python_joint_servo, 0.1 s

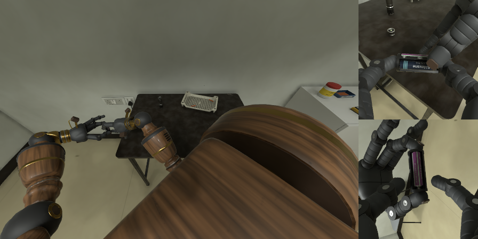R joints 11 -6 109 29 -68 123, 649 -83 157, 72 53 -45, -12 -54 -83, 33, tips 0 -26 145, 23 102 129, 0 24 147, -23 102 129. L joints 53 -8 36 65 -92 -2, 673 -74 152, -15 -93 -34, -99 16 0, 49, tips 0 35 144, 23 -77 145, 0 -32 147, -23 -77 145. Torso joints 683. Camera 106 -56 671, 47 -48 -74, -71 -70 0
right.servo_j([0.197, -0.113, 1.903, 0.515, -1.186, 2.145])
right.gripper.move(0.033)
right.move_thumb(0.000, -0.026, 0.145)
right.move_index(0.023, 0.102, 0.129)
right.move_middle(0.000, 0.024, 0.147)
right.move_ring(-0.023, 0.102, 0.129)
left.servo_j([0.916, -0.145, 0.631, 1.134, -1.609, -0.037])
left.gripper.move(0.049)
left.move_thumb(0.000, 0.035, 0.144)
left.move_index(0.023, -0.077, 0.145)
left.move_middle(0.000, -0.032, 0.147)
left.move_ring(-0.023, -0.077, 0.145)
torso.move(0.683)

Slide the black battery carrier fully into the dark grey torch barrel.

right.servo_j([0.201, -0.118, 1.893, 0.510, -1.181, 2.140])
right.move_index(0.023, 0.103, 0.129)
right.move_ring(-0.023, 0.103, 0.129)
left.servo_j([0.916, -0.145, 0.632, 1.134, -1.610, -0.036])
left.gripper.move(0.034)
left.move_thumb(0.000, 0.012, 0.139)
left.move_middle(0.000, 0.000, 0.136)
